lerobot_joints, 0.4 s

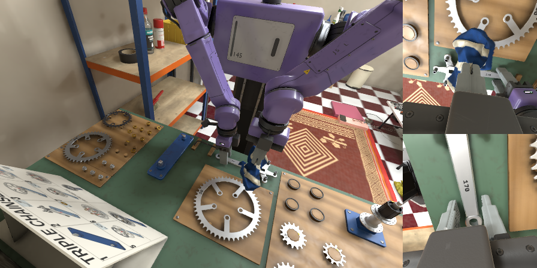R joints 115 -9 36 109 -70 -26 13, 342 10 12, 0 14 -99, 100 4 0, 36. L joints 134 20 32 117 -45 -50 74, 423 117 144, 0 0 -100, 1 -100 0, 3. Torso joints 818. Base. Camera 840 99 546, -70 -28 -65, -43 90 8
{"right_j1.pos": 114.7, "right_j2.pos": -9.4, "right_j3.pos": 36.1, "right_j4.pos": 109.5, "right_j5.pos": -70.0, "right_j6.pos": -25.9, "right_j7.pos": 12.9, "right_grip.pos": 38, "left_j1.pos": 134.0, "left_j2.pos": 20.1, "left_j3.pos": 32.1, "left_j4.pos": 117.4, "left_j5.pos": -44.6, "left_j6.pos": -49.6, "left_j7.pos": 74.5, "left_grip.pos": 3, "t1.pos": 817.9, "forward.pos": 0.0, "left.pos": 0.0, "turn_left.pos": 0.0}

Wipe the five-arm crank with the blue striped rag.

{"right_j1.pos": 118.6, "right_j2.pos": -10.7, "right_j3.pos": 45.0, "right_j4.pos": 106.7, "right_j5.pos": -55.0, "right_j6.pos": -40.7, "right_j7.pos": 11.2, "right_grip.pos": 75, "left_j1.pos": 122.0, "left_j2.pos": 18.0, "left_j3.pos": 37.3, "left_j4.pos": 90.4, "left_j5.pos": -34.8, "left_j6.pos": -62.9, "left_j7.pos": 62.8, "left_grip.pos": 5, "t1.pos": 817.0, "forward.pos": 0.0, "left.pos": 0.0, "turn_left.pos": 0.0}
